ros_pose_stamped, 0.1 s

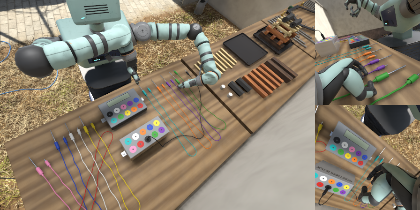R 445 66 1034, 92 2 -40, -39 26 -88, 11, tips 14 23 91, 15 56 92, 5 37 63. L 422 378 836, -56 -8 -83, -14 99 1, 10, tips 15 -23 90, 14 -56 92, 5 -36 62. Base. Camera 794 -104 1584, -35 32 -88, 46 88 14
right_pose: {position: {x: 0.4449, y: 0.0660, z: 1.0341}, orientation: {x: -0.512, y: 0.661, z: -0.326, w: 0.441}}
right_gripper: {position: 0.0105}
right_thumb: {thumb_x: 0.0141, thumb_y: 0.0230, thumb_z: 0.0905}
right_index: {index_x: 0.0145, index_y: 0.0556, index_z: 0.0916}
right_middle: {middle_x: 0.0052, middle_y: 0.0366, middle_z: 0.0627}
left_pose: {position: {x: 0.4220, y: 0.3785, z: 0.8357}, orientation: {x: 0.069, y: -0.953, z: 0.019, w: 0.295}}
left_gripper: {position: 0.0101}
left_thumb: {thumb_x: 0.0145, thumb_y: -0.0232, thumb_z: 0.0901}
left_index: {index_x: 0.0145, index_y: -0.0557, index_z: 0.0917}
left_middle: {middle_x: 0.0053, middle_y: -0.0362, middle_z: 0.0620}
base: {forward: 0.0000, left: 0.0000, turn_left: 0.000}

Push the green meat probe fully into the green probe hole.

right_pose: {position: {x: 0.4446, y: 0.0661, z: 1.0342}, orientation: {x: -0.512, y: 0.661, z: -0.326, w: 0.442}}
right_gripper: {position: 0.0103}
right_thumb: {thumb_x: 0.0139, thumb_y: 0.0229, thumb_z: 0.0905}
right_index: {index_x: 0.0141, index_y: 0.0560, index_z: 0.0919}
right_middle: {middle_x: 0.0052, middle_y: 0.0366, middle_z: 0.0629}
left_pose: {position: {x: 0.4028, y: 0.3769, z: 0.8219}, orientation: {x: 0.070, y: -0.953, z: 0.020, w: 0.293}}
left_gripper: {position: 0.0097}
left_thumb: {thumb_x: 0.0138, thumb_y: -0.0232, thumb_z: 0.0901}
left_index: {index_x: 0.0140, index_y: -0.0556, index_z: 0.0916}
left_middle: {middle_x: 0.0053, middle_y: -0.0362, middle_z: 0.0621}
base: {forward: 0.0001, left: -0.0001, turn_left: 0.000}
